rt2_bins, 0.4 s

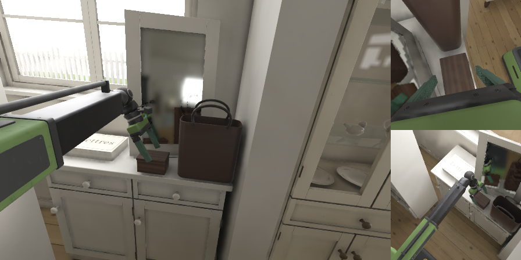R 858 -53 84, 0 -46 -89, -100 0 0, 110. Camera 179 -276 471, 93 7 -36, 10 -99 8

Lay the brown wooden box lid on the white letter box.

0 128 128 123 126 128 128 0
